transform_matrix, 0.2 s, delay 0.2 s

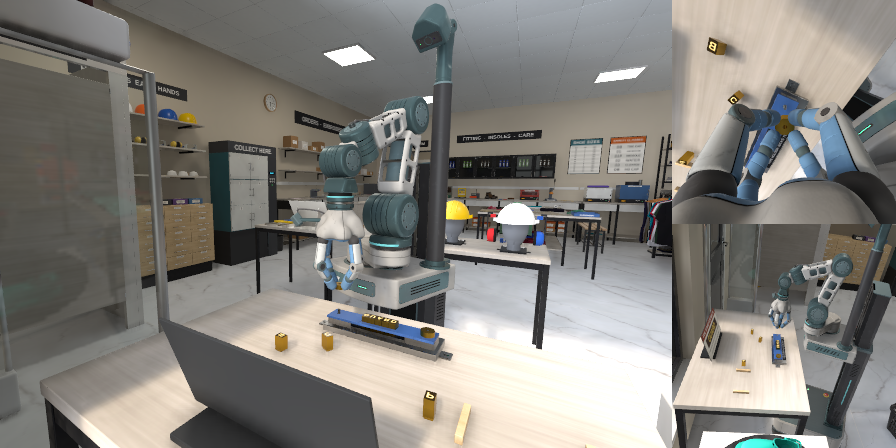R 326 177 112, 0 0 -100, -100 1 0, 22, tips 0 -20 158, 21 0 157, 0 22 157, -20 0 157. Base. Camera 765 706 324, -62 -77 -12, -78 63 1
matrix: -0.006 -1.000 0.000 0.326 -1.000 0.006 0.000 0.177 0.000 0.000 -1.000 0.112; gripper: 0.022; thumb: 0.000 -0.020 0.158; index: 0.021 0.000 0.157; middle: 0.000 0.022 0.157; ring: -0.020 0.000 0.157
base: 0.000 0.000 0.000

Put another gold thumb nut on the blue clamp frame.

matrix: -0.007 -1.000 0.002 0.326 -1.000 0.007 0.000 0.177 0.000 -0.002 -1.000 0.097; gripper: 0.006; thumb: 0.000 -0.012 0.154; index: 0.012 0.000 0.153; middle: 0.000 0.012 0.153; ring: -0.011 0.000 0.153
